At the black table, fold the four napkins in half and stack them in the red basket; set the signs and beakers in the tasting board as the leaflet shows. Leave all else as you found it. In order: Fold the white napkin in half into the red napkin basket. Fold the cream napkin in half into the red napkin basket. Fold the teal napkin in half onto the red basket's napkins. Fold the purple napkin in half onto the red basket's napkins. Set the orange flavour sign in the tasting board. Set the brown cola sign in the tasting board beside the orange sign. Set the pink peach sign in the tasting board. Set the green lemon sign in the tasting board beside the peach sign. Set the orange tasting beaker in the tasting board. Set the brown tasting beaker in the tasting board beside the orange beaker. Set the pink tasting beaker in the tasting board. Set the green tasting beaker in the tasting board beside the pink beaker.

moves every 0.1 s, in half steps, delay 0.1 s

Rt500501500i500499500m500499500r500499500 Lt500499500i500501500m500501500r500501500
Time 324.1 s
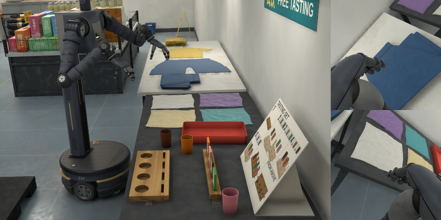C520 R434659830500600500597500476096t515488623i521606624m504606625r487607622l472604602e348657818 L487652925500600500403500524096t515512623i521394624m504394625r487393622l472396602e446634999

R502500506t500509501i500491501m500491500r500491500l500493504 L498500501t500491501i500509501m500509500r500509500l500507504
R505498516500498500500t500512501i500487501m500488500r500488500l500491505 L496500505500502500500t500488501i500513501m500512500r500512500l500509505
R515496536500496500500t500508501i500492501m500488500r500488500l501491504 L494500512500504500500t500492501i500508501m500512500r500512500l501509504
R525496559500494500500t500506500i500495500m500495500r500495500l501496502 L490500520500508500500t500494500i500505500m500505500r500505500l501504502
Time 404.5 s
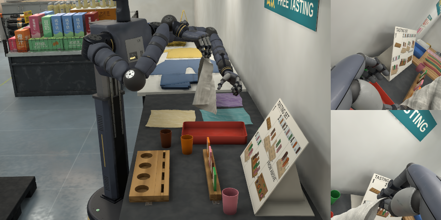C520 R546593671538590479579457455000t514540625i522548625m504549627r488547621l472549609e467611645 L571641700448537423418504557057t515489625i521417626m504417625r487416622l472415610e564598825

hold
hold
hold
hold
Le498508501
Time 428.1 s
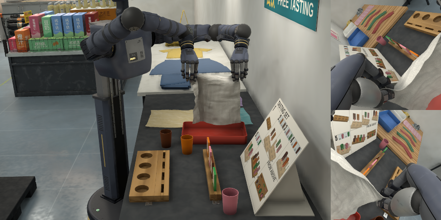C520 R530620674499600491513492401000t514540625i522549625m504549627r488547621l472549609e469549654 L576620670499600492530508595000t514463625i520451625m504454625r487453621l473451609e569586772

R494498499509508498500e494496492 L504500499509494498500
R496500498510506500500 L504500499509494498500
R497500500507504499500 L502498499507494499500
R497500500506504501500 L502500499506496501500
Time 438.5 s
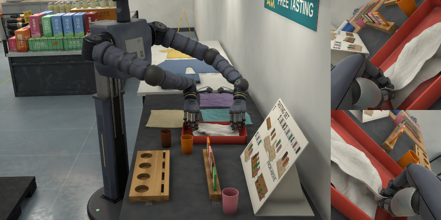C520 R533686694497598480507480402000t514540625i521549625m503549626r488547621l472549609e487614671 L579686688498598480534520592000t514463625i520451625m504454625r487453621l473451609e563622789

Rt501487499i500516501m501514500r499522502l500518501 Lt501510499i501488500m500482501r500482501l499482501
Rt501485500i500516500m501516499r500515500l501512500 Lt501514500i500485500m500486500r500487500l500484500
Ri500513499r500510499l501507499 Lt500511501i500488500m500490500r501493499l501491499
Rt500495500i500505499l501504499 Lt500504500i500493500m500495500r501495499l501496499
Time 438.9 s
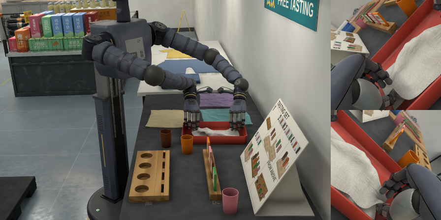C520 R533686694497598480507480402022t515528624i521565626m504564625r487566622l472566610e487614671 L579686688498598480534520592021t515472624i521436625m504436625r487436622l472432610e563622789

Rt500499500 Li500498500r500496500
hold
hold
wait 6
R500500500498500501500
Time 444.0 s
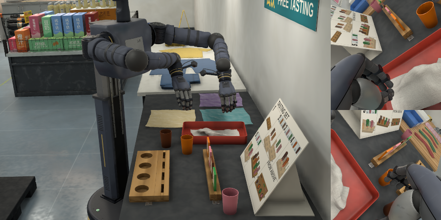C520 R520653683500600496534496406079t515500624i521593625m504593625r488594621l473593608e469589642 L567664690505600495499505600000t515460623i521446624m504445625r487443622l472442609e570602795

R465480458506480501500 L465500491505472496500t500502501i500498500m500499500
R463486458503480500500 L465500491505474496500i500497501
R461490457503480500500 L467498490506474498500
R460494458503480500500e416482464 L469498489506472498500
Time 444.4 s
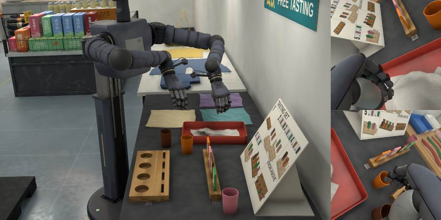C520 R512649674500600500548500412079t515500624i521593625m504593625r488594621l473593608e454585632 L560664688508600499480502598001t515461624i521445625m504445625r487443622l472442609e569604790

R460498458500480500500e418484470 L469500489503474498500e495508461
R461498459499480498500 L469504489503474498500
R458500462500482500500 L470506490504474499500
R456504463500482500500 L471510492506476498500
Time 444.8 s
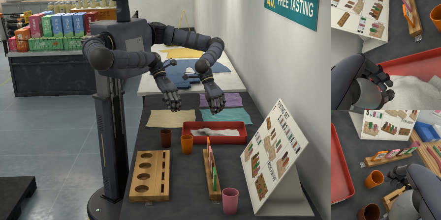C520 R504648665501600500560500420079t515500624i521593625m504593625r488594621l473593608e436583626 L553664686509600504461500592003t515462624i521444626m504444625r487443622l472442609e568606782

R458502462500482500500 L474508490506476498500
R458502462499482498500 L476512488504476499500
R456502463499482498500 L477514490504476499500
R455502464500482500500 L475516491503476498500
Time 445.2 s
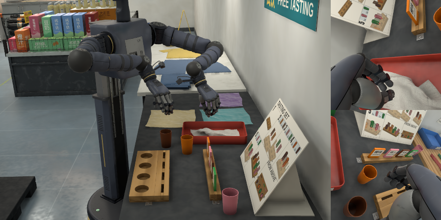C520 R494649657501600500571500429079t515500624i521593625m504593625r488594621l473593608e416583623 L547667684508599509444497583003t515462624i521444626m504444625r487443622l472442609e565610773

R455502464500482500500e403498515 L474518490503476498500
R455502464500482500500 L474524490505476496500e479516453
R457502465499482498500 L474530490506476498500e476518453
R459502466499484498500 L476536488504476499500e473524458
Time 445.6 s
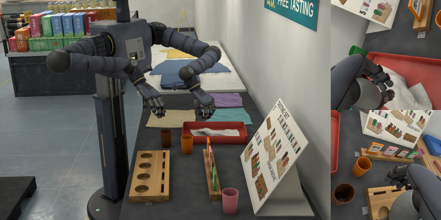C520 R485649650501600500580499440079t515500624i521593625m504593625r488594621l473593608e394584626 L542671682508599514430496572003t515462624i521444626m504444625r487443622l472442609e561614764

R472502476500488500500 L480546490502484499500e475528471
R487500490 L485552494e479526483
R499500498498498501500 L493550498500498500500
L499544498
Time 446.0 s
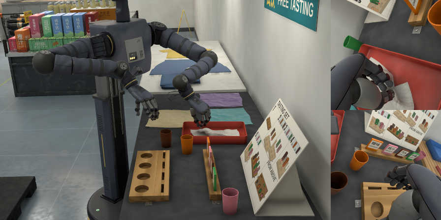C520 R478650645502600500585499447079t515500624i521593625m504593625r488594621l473593608e381585631 L537680680507598516422495563003t515462624i521444626m504444625r487443622l472442609e556619758

L499532498
L497520500
R497500500
hold
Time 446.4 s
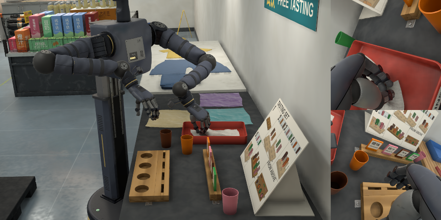C520 R478650645501600499585499447079t515500624i521593625m504593625r488594621l473593608e382585631 L537687680507598516422495562003t515462624i521444626m504444625r487443622l472442609e554623757

hold
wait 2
L500500500
L500506500
L501510502
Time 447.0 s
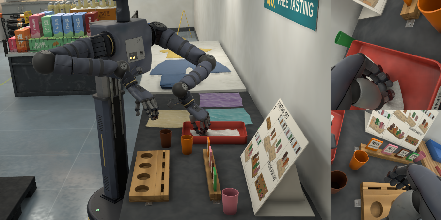C520 R478650645501600499585499447079t515500624i521593625m504593625r488594621l473593608e381585631 L537687680507598516422495562003t515462624i521444626m504444625r487443622l472442609e554623757

L501512502
L503512500
L500508500
L499504498
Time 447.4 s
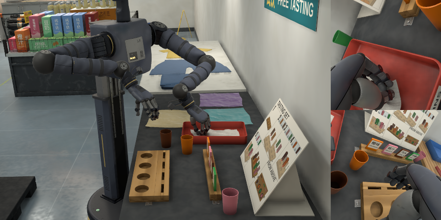C520 R478650645501600499585499447079t515500624i521593625m504593625r488594621l473593608e381585631 L537689680507598516422495562003t515462624i521444626m504444625r487443622l472442609e553624758

L499502498
L500502500
hold
L501502502
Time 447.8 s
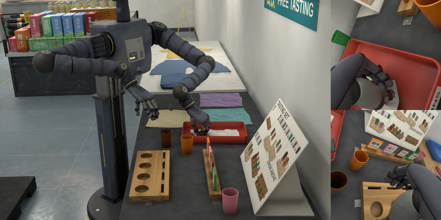C520 R478650645501600499585498447079t515500624i521593625m504593625r488594621l473593608e381585631 L537691680507598516422495562003t515462624i521444626m504444625r487443622l472442609e553625757

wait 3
L498502501
hold
L494502499501504502500
L490504497501506502500
L488504497500506500500
L488502497500506500500
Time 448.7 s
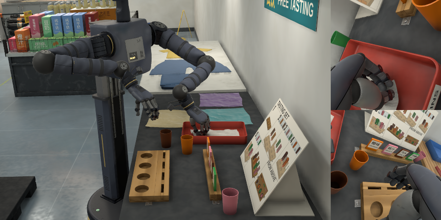C520 R478650645501600499585498447079t515500624i521593625m504593625r488594621l473593608e381585631 L537691680507598516423495564003t515462624i521444626m504444625r487443622l472442609e553625757

L485502497501508502500
L486504495501508502500i501501499
L486504495500506500500
L486502495500506500500
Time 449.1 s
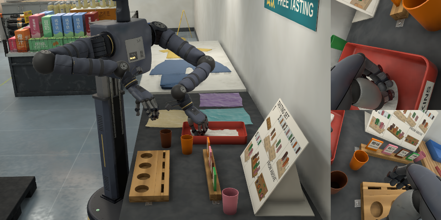C520 R478650645501600499585499447079t515500624i521593625m504593625r488594621l473593608e381585631 L534691679508598516426495568003t515462624i521444625m504444625r487443622l472442609e553625757

L485502497500508500500
L486502495500508500500i500500501
L488502497500508500500
L488504497501506502500i500499501
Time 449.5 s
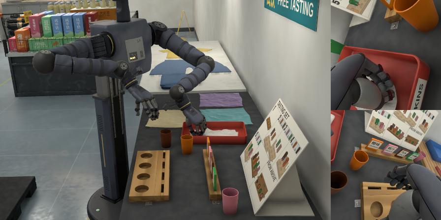C520 R478650645501600499585499447079t515500624i521593625m504593625r488594621l473593608e381585631 L532691679509598516429495571003t515462624i521445625m504444625r487443622l472442609e552625756

L486504495501506502500
L484504495501508502500
L485504497500508500500
L485504497500508500500
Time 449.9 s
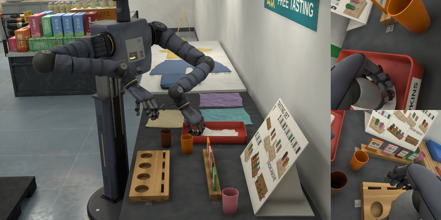C520 R478650645501600499585498447079t515500624i521593625m504593625r488594621l473593608e381585631 L530691678510598516433495574003t515462624i521445625m504444625r487443622l472442609e552625755

L488504497i500498500
L490504497501504502500
L493504498
hold
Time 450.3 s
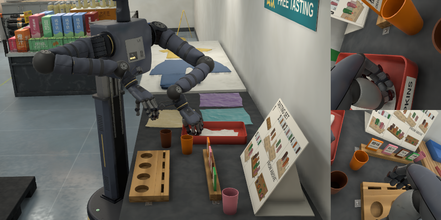C520 R478650645501600499585498447079t515500624i521593625m504593625r488594621l473593608e381585631 L528691677511598516436495577003t515462624i521444625m504444625r487443622l472442609e551625755

hold
L497496500i501499501 B500500500
L497490500
L499478498498502501500
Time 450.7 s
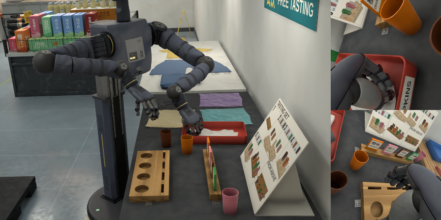C520 R478650645501600499585499447079t515500624i521593625m504593625r488594621l473593608e381585631 L527690677510598516436494577004t515462624i521443626m504444625r487443622l472442609e551625755

L500464500i500501500
L501454504498502501500
L505450506496502501500
L515450509494506502500
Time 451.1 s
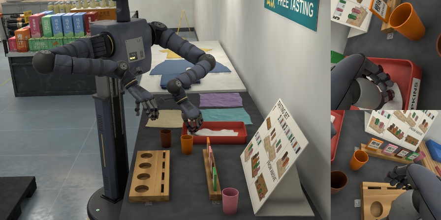C520 R478650645501600499585499447079t515500624i521593625m504593625r488594621l473593608e381585631 L527684677510598515437494578004t515462624i522444626m504444625r487443622l472442609e553622756

L525456513492512503500e531472537
L535462516491516505500e535468549
L539466518491518505500
L542470518492518503500
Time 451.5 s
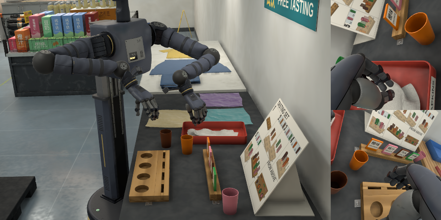C520 R478650645501600499585498447079t515500624i521593625m504593625r488594621l473593608e381585631 L532674680509599509444498583004t515462624i521444626m504444625r487443622l472442609e560617763

L543474520494518505500
R500500500 L545476519496520505500
L546478517498522504500
L547482519498522504500
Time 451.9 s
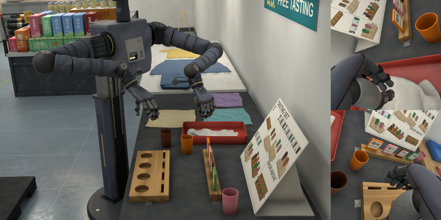C520 R478650645501600499585498447079t515500624i521593625m504593625r488594621l473593608e381585631 L542668684506600503458500591004t515462624i521444626m504444625r487443622l472442609e565611776

L549484520496520505500
L549484518496522505500e511470544
L549486518498522504500
L550488519500522503500
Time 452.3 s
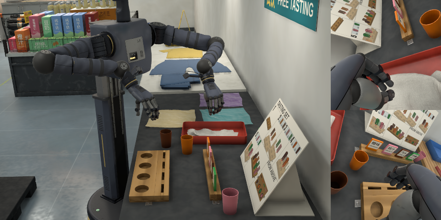C520 R478650645501600499585499447079t515500624i521593625m504593625r488594621l473593608e381585631 L553664687503600500473501596004t515462624i521444626m504444625r487443622l472442609e569606786

L549492520501522504500
L546494517498520504500
L538496513500518503500
L527498509500514503500
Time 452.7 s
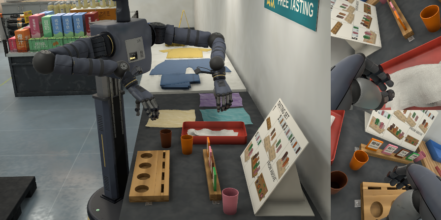C520 R478650645501600499585498447079t515500624i521593625m504593625r488594621l473593608e381585631 L563663691500600499488501599004t515462624i521444626m504444625r487443622l472442609e570601793

L516500505498508501500
hold
L501500502
hold
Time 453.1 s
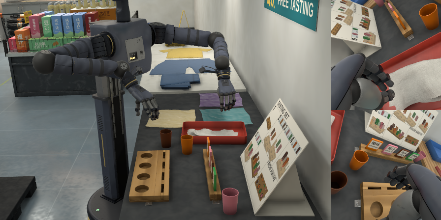C520 R478650645501600499585498447079t515500624i521593625m504593625r488594621l473593608e381585631 L566662692499600499493501600004t515462624i521444626m504444625r487443622l472442609e570600795

hold
L501500502503502498500t500504500i500496499m500496500r500496500l500496500
L502502503505502496500t500512500i500487500m500488500r500489500l500490500
L502504503509504493500t500520500i499481500m500480500r501484500l499482500
L504504505513506490500t500525500i499478500m500477500r501481500l499478501
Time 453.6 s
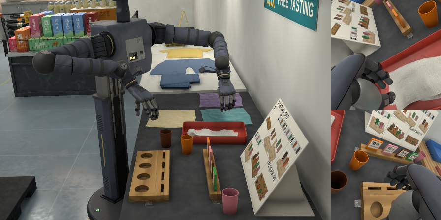C520 R478650645501600499585498447079t515500624i521593625m504593625r488594621l473593608e381585631 L566663692501600502494498600019t515470624i521436625m504436625r487436622l472435610e570600795

L505502504513506487500t500526500i500475500m500477501r500478501l499477499
L505504504513506487500m500483501l501485498
L504504505514506489500m500490500r500486499l502491497e502484483
L503504508514508489500r500493499l501495498
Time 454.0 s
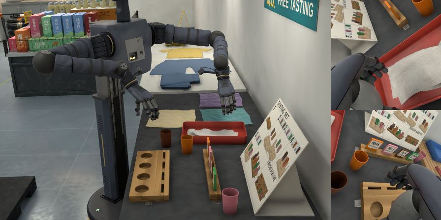C520 R478650645501600499585499447079t515500624i521593625m504593625r488594621l473593608e381585631 L568664694510599511499489599074t515498625i521408626m504409626r488412623l472409609e570598791

L505504506513508487500
L505506506513506487500
L504504505513506487500
L504504505514506489500
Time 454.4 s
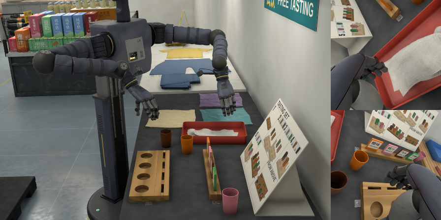C520 R478650645501600499585499447079t515500624i521593625m504593625r488594621l473593608e381585631 L569665695520596520502479598078t515500625i521407626m504407625r488407622l472405607e570596787

L505506506516506488500
L505506506515506486500
L505504506513508487500
L504504505514508489500
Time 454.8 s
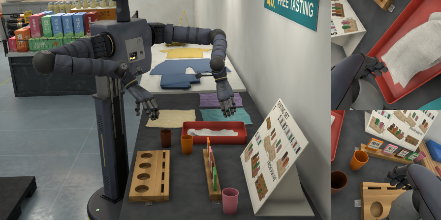C520 R478650645501600499585499447079t515500624i521593625m504593625r488594621l473593608e381585631 L571666697530591529504469595078t515500625i521407626m504407625r488407622l472405607e570595783

L504504505514506489500
L505506506513506487500
L505506506513506487500
L505506506513506487500
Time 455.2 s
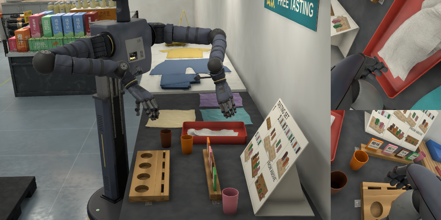C520 R478650645501600499585499447079t515500624i521593625m504593625r488594621l473593608e381585631 L572666698540585536506459591078t515500625i521407626m504407625r488407622l472405607e570594779

L505506506514506489500
L505506506514506489500e496488475
L504504505513508487500
L504504505513508487500
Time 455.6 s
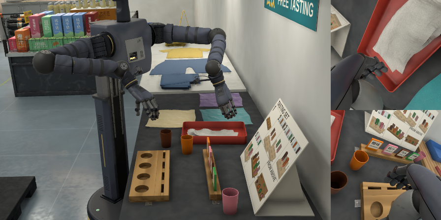C520 R478650645501600499585499447079t515500624i521593625m504593625r488594621l473593608e381585631 L573668700548577542506449586078t515500625i521407626m504407625r488407622l472405607e569592774

L503506508514506489500
L505506506514506489500
L505504506510504490500
L502502503505502494500
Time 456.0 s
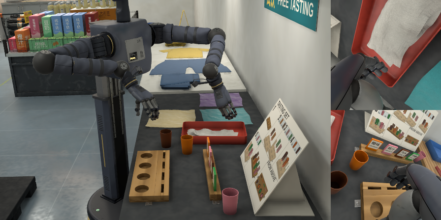C520 R478650645501600499585498447079t515500624i521593625m504593625r488594621l473593608e381585631 L575668701557568547505441580078t515500625i521407626m504407625r488407622l472405607e568591770

hold
hold
L500504500
L501506502
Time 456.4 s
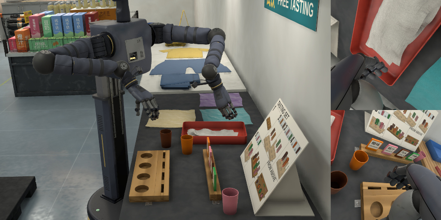C520 R478650645501600499585498447079t515500624i521593625m504593625r488594621l473593608e381585631 L575668702558566547504439579078t515500625i521407626m504407625r488407622l472405607e567591769

L502512503
L504516505
L504520505
L502522506
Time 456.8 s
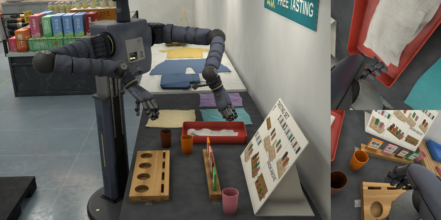C520 R478650645501600499585499447079t515500624i521593625m504593625r488594621l473593608e381585631 L576671702558566547504439579078t515500625i521407626m504407625r488407622l472405607e567593769

L501524504
L502524503498502501500
L503524500
L502526503500500500500
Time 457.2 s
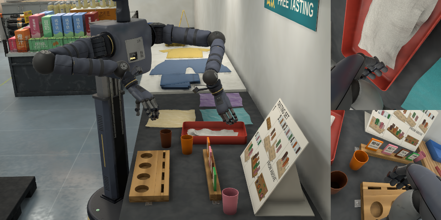C520 R478650645501600499585499447079t515500624i521593625m504593625r488594621l473593608e381585631 L576676703558566547505440580078t515500625i521407626m504407625r488407622l472405607e567595769

L501524502
L500524500
L500522500
L498518501
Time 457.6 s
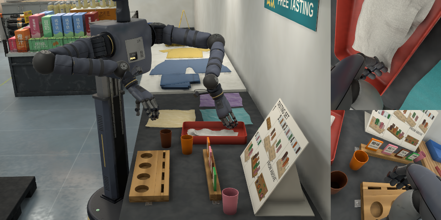C520 R478650645501600499585499447079t515500624i521593625m504593625r488594621l473593608e381585631 L576682703558566547505440580078t515500625i521407626m504407625r488407622l472405607e567599769

L498512501
L500508500
L500504500
L500502500
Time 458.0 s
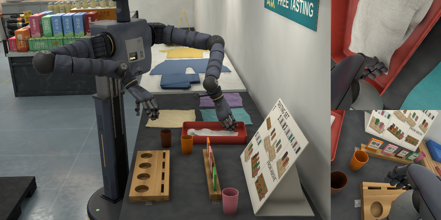C520 R478650645501600499585498447079t515500624i521593625m504593625r488594621l473593608e381585631 L576684703558566547505440580077t515500625i521408626m504407625r488407622l472405607e566600768

Li500498500
hold
Li500497499
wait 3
L502500499i500497500
L503500498
L506502495i500496500
L509502495
L511502494
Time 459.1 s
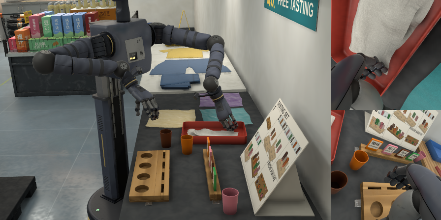C520 R478650645501600499585498447079t515500624i521593625m504593625r488594621l473593608e381585631 L577684703558566547505440580077t515500625i521408626m504407625r488407622l472405607e566601768

L511502494
L511502494
L512502496i500495499e498494491
L512502496
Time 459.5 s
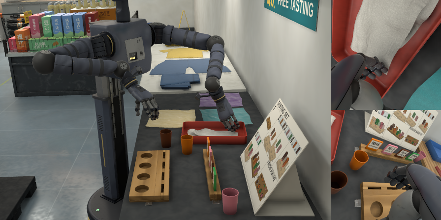C520 R478650645501600499585498447079t515500624i521593625m504593625r488594621l473593608e381585631 L579684701558566546505440580077t515500625i521408626m504407625r488407622l472405607e566601767

L512502496
L511502494i500495499
L511502494
L509502495
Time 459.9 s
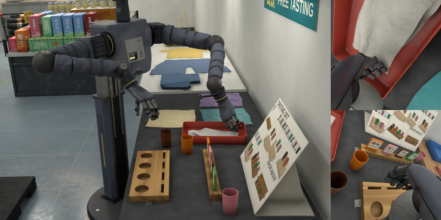C520 R478650645501600499585498447079t515500624i521593625m504593625r488594621l473593608e381585631 L581684700558567547505440580078t515500625i521407625m504407625r488407622l472405607e566600766

hold
hold
L502502499
hold
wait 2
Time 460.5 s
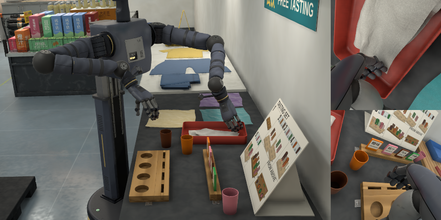C520 R478650645501600499585498447079t515500624i521593625m504593625r488594621l473593608e381585631 L582684700558566547505440580078t515500625i521407625m504407625r488407622l472405607e565600766

L500494500
L500484500
L500466500i500499500
L497448500i500503501
L492434499497498502500i500504501
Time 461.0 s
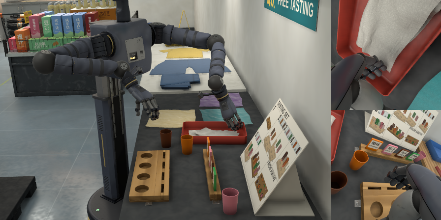C520 R478650645501600499585499447079t515500624i521593625m504593625r488594621l473593608e381585631 L582681700558566547505440580080t515500625i521403625m504407625r488407622l472405607e566598766

L483430498494494505500
L474440495488490507500
L464454493480486510500e507476522
L459466493479484512500
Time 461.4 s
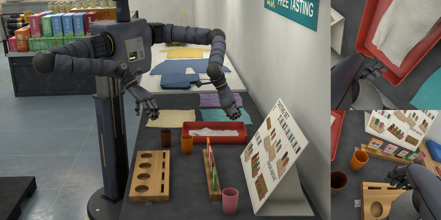C520 R478650645501600499585498447079t515500624i521593625m504593625r488594621l473593608e381585631 L578667699555571545504444583078t515500625i521406626m504407625r488407622l472405607e568592770

L461472495479482512500
L459478493477482513500
L461480492477482513500
L459482493477484513500
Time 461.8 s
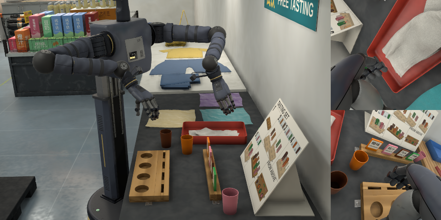C520 R478650645501600499585498447079t515500624i521593625m504593625r488594621l473593608e382585631 L570662697544581540498457590078t515500625i521407626m504407625r488407622l472405607e569590775

L457484493479484512500
L457484493479482512500
L455484491480482513500
L453484491480482513500
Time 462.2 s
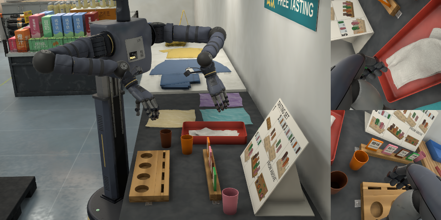C520 R478650645501600499585499447079t515500624i521593625m504593625r488594621l473593608e382585631 L559658695530591529488474596078t515500625i521407626m504407625r488407622l472405607e570591779

L450484491479482512500
R501500502 L444484490480480513500e500508500
R502500503 L437482488481480512500e499506488
R505498506 L432482484483480511500e497512480
